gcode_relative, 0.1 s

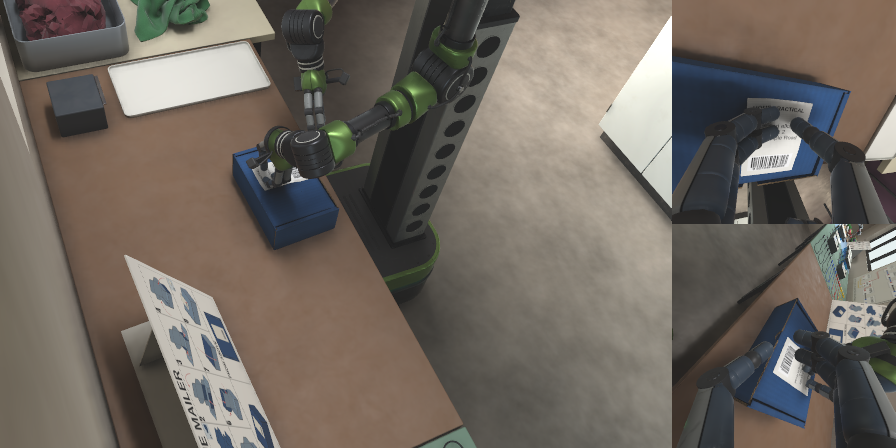R 301 136 139, 17 82 -54, 46 42 78, 22, tips 0 -21 146, 12 19 147, -12 19 146. L 440 180 98, 9 -28 -95, 16 -94 29, 12, tips 0 16 146, 12 -13 146, -12 -12 146. Base. Camera 819 1026 1223, -34 -48 -81, -90 40 14

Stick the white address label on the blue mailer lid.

T1 G91 G1 X0.7 Y0.5 Z-0.7 A0.0 B0.0 C0.0 S22.4
T2 G91 G1 X0.0 Y-0.3 Z0.1 A0.0 B0.0 C0.0 S46.3
